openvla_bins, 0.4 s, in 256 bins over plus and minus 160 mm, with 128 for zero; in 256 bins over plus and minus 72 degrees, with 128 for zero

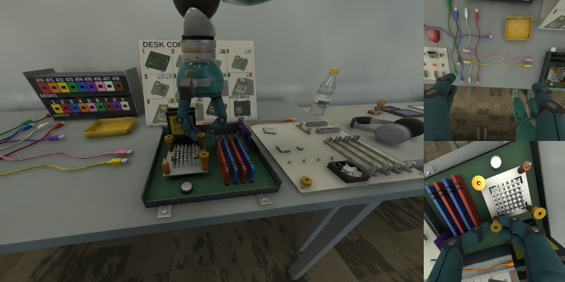R -22 -19 330, 0 84 55, -99 -8 13, 12, tips 0 -15 145, 12 14 147, -12 15 146. L -425 -205 175, -1 84 54, 99 -7 12, 126, tips 0 75 145, 12 -74 147, -12 -74 147. Base. Head -8 33. Camera 236, 0 -84 -54

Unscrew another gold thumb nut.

128 128 129 128 84 99 0 128 136 124 128 123 125 128 123 126 128 128 128 128 128 128 255 128 128 128 128 128 128 128 128 128 128 128 128 128 128
